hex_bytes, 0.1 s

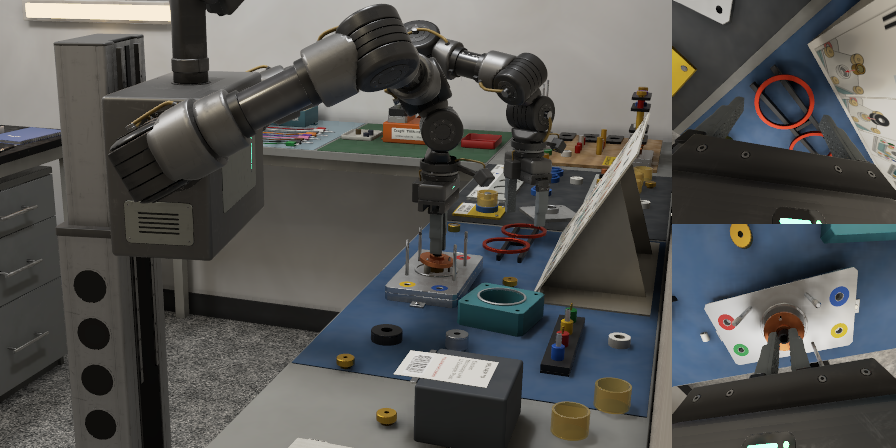R 178 495 1592, 0 100 0, -34 0 -94, 15. L 386 514 1871, 0 100 -1, 34 0 -94, 106. Base. Camera 566, 0 28 96, 100 0 0

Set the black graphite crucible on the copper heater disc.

800800800800800800E6380080080080080080009C800800800
